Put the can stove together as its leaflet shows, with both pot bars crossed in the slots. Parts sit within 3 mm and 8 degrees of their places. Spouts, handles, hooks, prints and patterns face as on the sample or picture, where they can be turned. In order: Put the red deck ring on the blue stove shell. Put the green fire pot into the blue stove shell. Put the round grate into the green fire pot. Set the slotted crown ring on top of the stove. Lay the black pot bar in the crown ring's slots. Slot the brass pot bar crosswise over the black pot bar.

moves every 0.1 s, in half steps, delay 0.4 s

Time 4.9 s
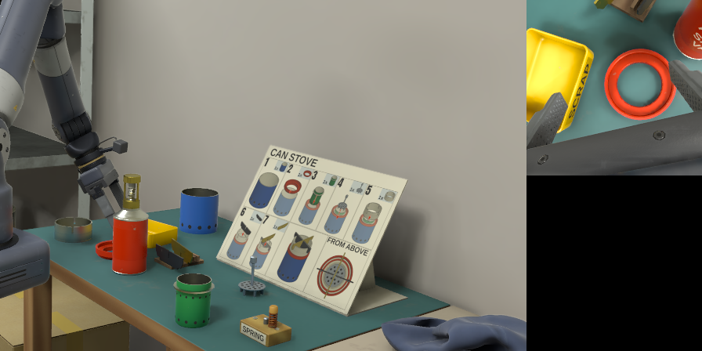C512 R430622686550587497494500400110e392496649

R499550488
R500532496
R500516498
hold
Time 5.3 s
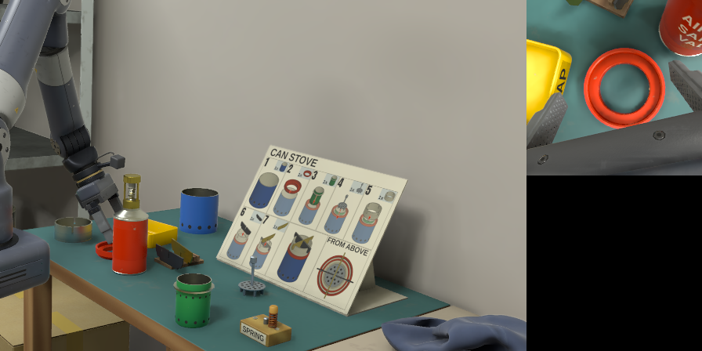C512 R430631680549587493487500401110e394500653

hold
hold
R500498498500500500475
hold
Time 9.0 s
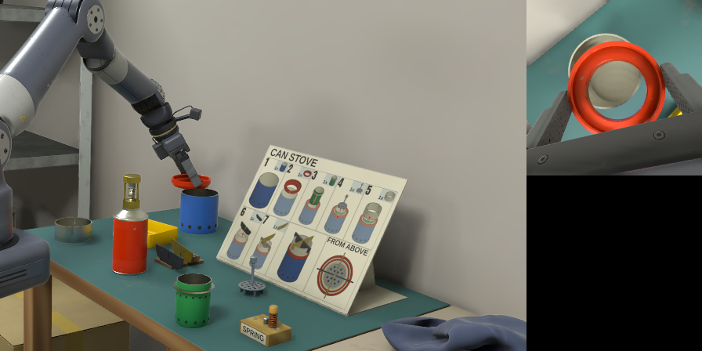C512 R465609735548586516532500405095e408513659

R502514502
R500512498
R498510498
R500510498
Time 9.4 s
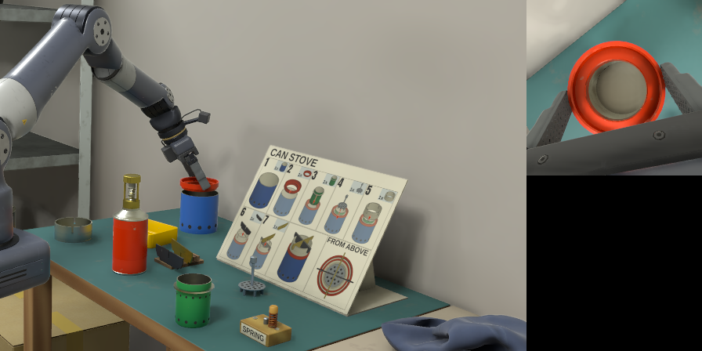C512 R470612740548586516532500405095e411520663

R500508498
hold
hold
R500500498500500500512
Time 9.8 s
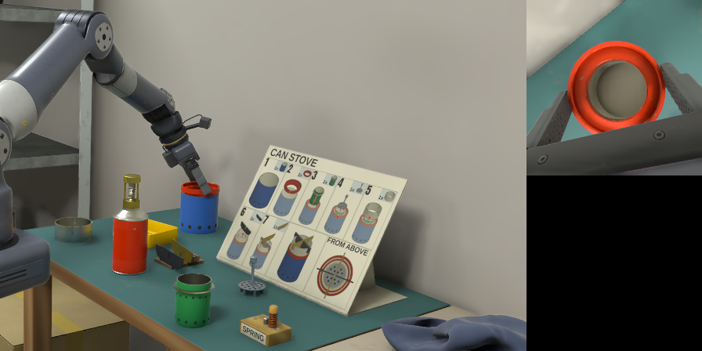C512 R470615740548586516532500405095e412521664

hold
hold
hold
hold
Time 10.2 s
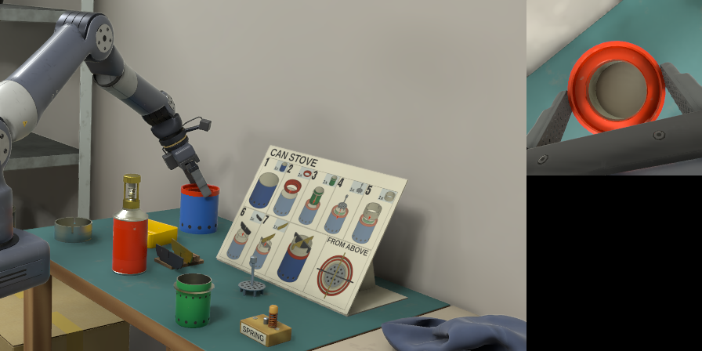C512 R470616740548586516532500405095e412522664

hold
R500482498
R502462496
R507430484504496492500
R514410467505490484500
R525420441501488482500
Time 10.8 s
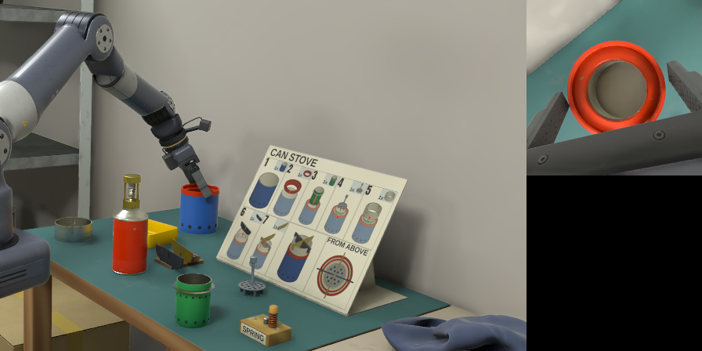C512 R470616740548586516532500405107e412521664

R538444414497490482500
R543472402495492484500
R541490398493492486500
R541502396492492490500
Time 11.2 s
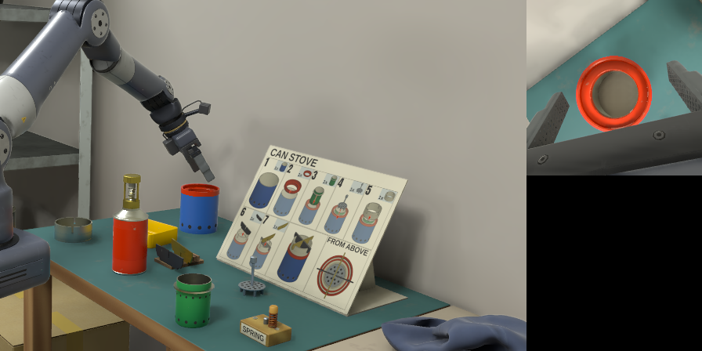C512 R472600736553582521537499407107e409508655

R541506396492492492500
R541508394494492492500
R539508394494492494500
R537508394494494496500
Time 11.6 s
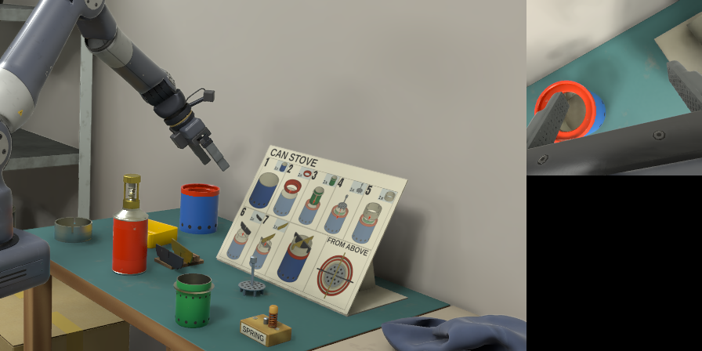C512 R482595715561576521542491410107e411498643

R533510394496494498500
R523512391496494500500
R517510389496494500500
R509510389496494502500
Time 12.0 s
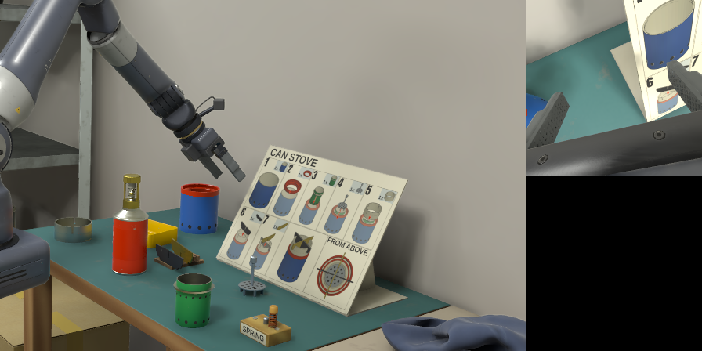C512 R490597695563575521547485413107e414494635

R501512388496496506500
R493512390498496506500
R485512393498498506500
R477512391498498508500
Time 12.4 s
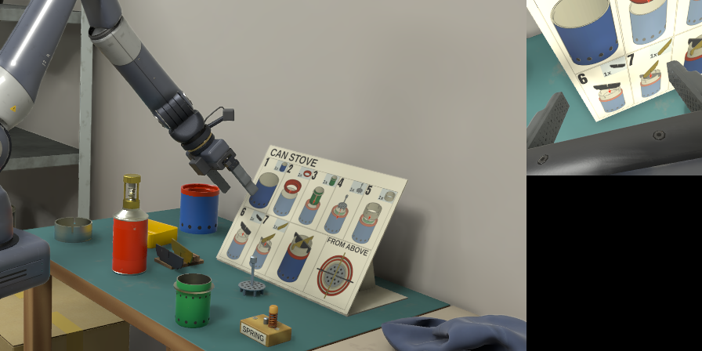C512 R495599671563575522551482416107e417490624

R471512391500498510500
R469514393503500512500
R467514395503504512500
R467512395503506512500
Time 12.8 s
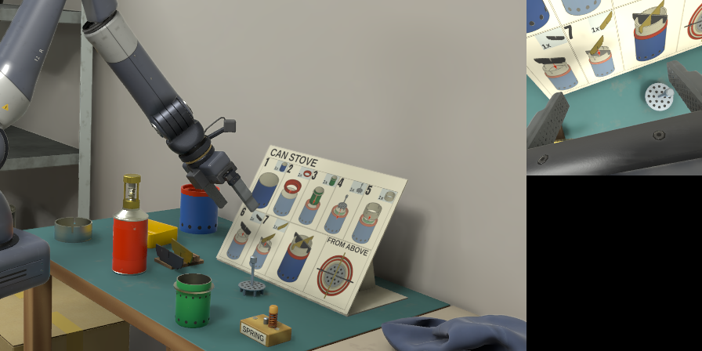C512 R494602647559578523555483418107e418486612

R467512391503506512500
R469512393505506512500
R469514397505508514500
R474512413505508512500
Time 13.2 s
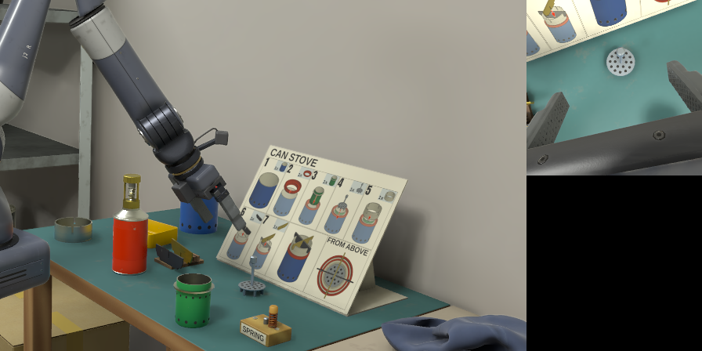C512 R487605621552582524555490417107e415483597

R479508433502508508500
R488506463
hold
R500500500500500500500
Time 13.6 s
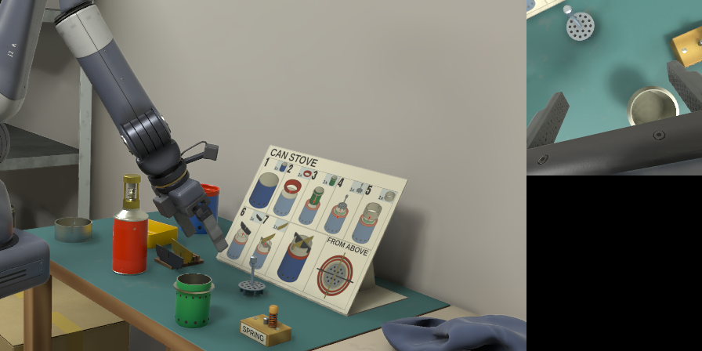C512 R481607598545586525552498414107e414482587

hold
hold
hold
hold
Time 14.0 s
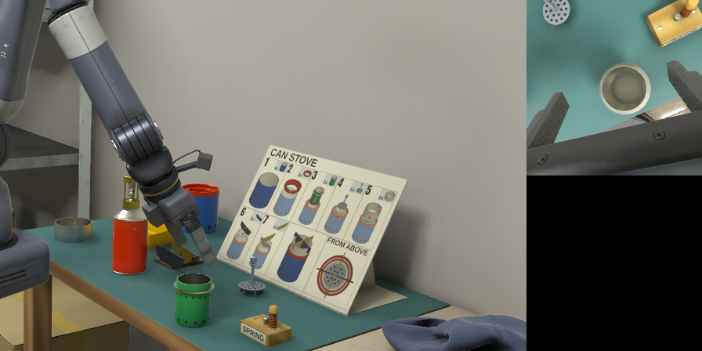C512 R479608591544586525550500413107e414483584

R500500502
hold
R500500502
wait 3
R502520496500500500472
R504538494
R504544494
R502542498
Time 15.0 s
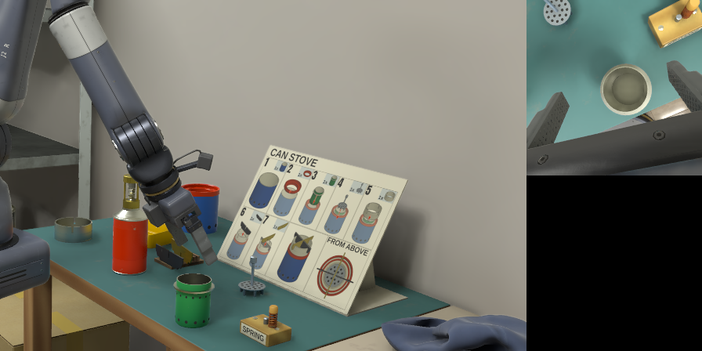C512 R479608592544586525550500413107e414483585

R500534500
R500526500
hold
R498504500
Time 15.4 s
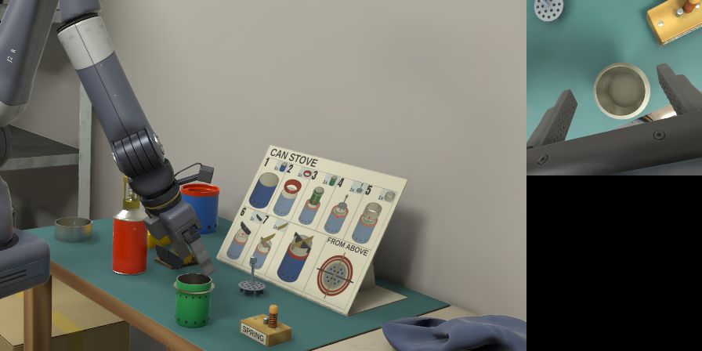C512 R479616590544586525550500413079e424487582

hold
hold
R500498500500500500473
hold
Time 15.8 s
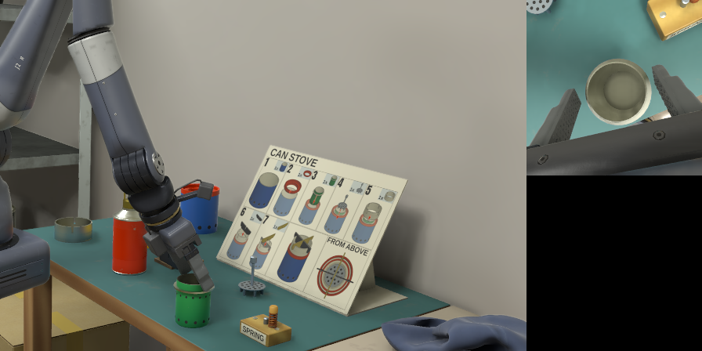C512 R480621590544586525550500413079e428490581

hold
hold
hold
hold
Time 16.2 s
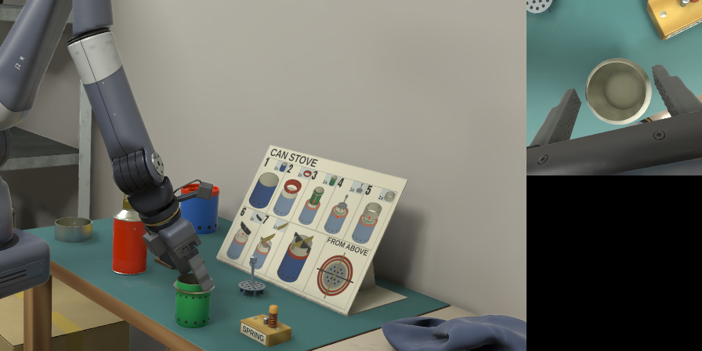C512 R479621590544587525550500413074e427490581

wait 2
R500482506
R499466514
R496458544500496500500
R495458574500492500500
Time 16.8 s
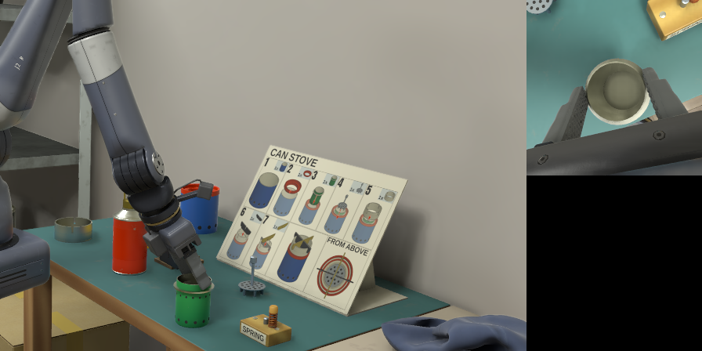C512 R479621590544586525550500413060e427490581

R494460592500488500500
R493466600500482500500
R493470602502480500500
R493472602502480500500
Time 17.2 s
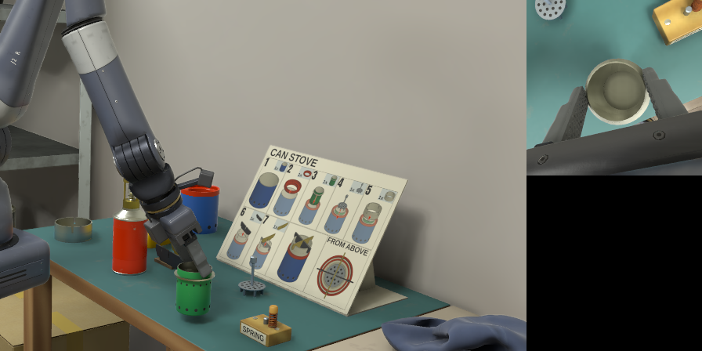C512 R479615595543586525551500414060e422486585

R493474604502478500500
R493474604500478500500
R493474606500478500500
R493474604502478500500
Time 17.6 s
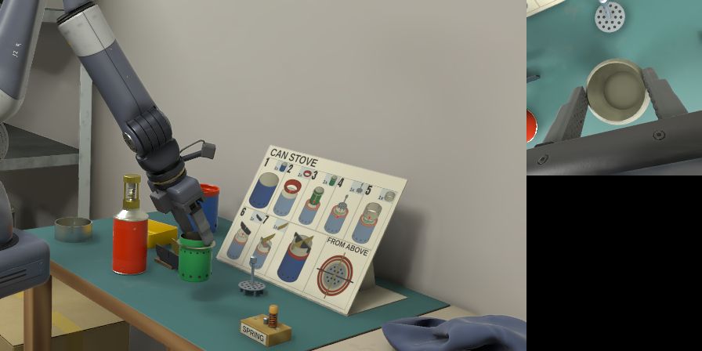C512 R478606619539587531562500422060e413482597

R493474604502478502500
R493474604502478502500
R493474604502478500500
R493474604500478500500
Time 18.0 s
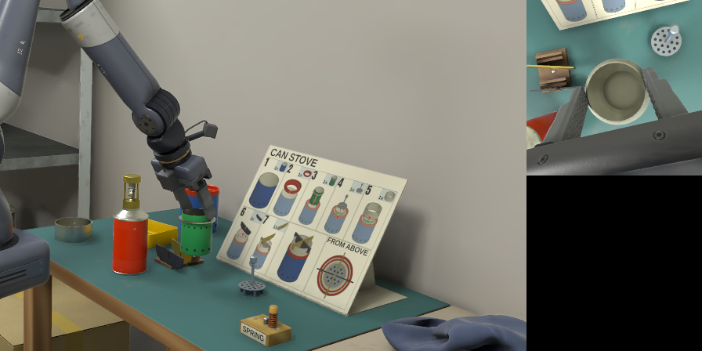C512 R476601643534587537574499433060e410481604

R493474604500478500500
R493474604502478500500
R493472602502478500500
R493474602502478500500
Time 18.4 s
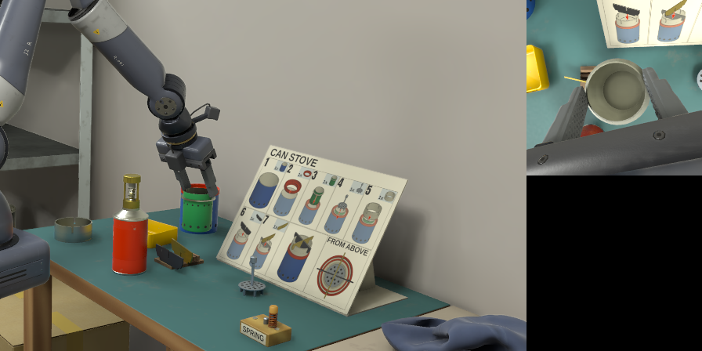C512 R474596663528587542583500444060e410482610

R493476604502478500500
R493480604500478500500
R491486607500478500500
R491492607502478500500
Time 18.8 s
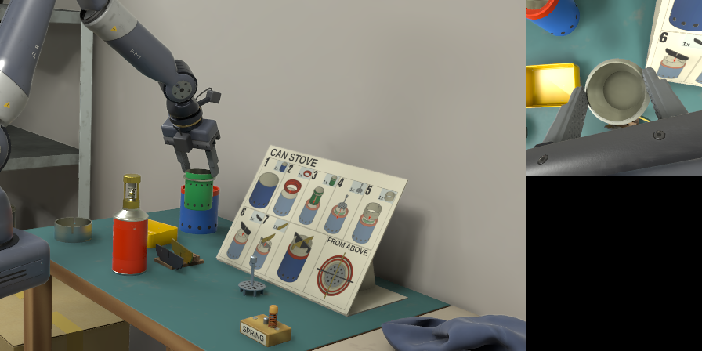C512 R473590689519587546592500461060e412486620

R493498604502480500500
R493504598502484500500
R494512582
R497512558502496500500
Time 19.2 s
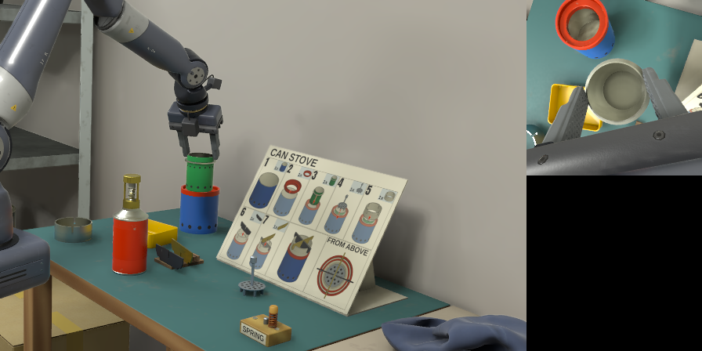C512 R471587709512587548597500475060e414491629

R497506530
R500500508
R500498498
hold
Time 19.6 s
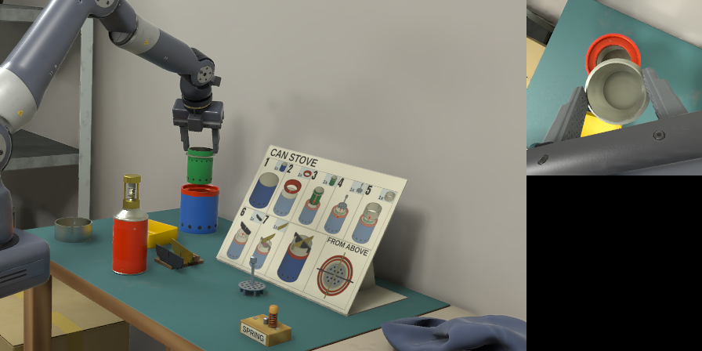C512 R469589732506587549599500487060e419503643

hold
hold
R500496496
hold
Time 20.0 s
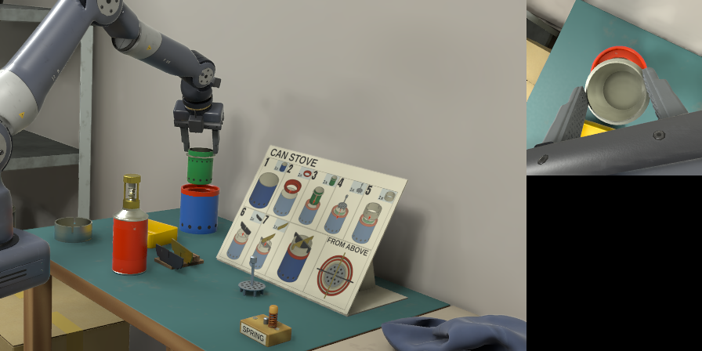C512 R469589735506586550599500487060e419503644

hold
R500498496
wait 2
R499504516
R499510532
R499518532
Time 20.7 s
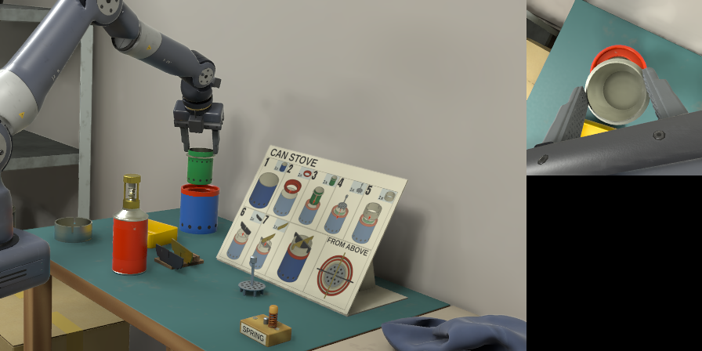C512 R469589735506586550599500487060e419503644

R499518524
R499520512
R500520502
R500518498
R500516496
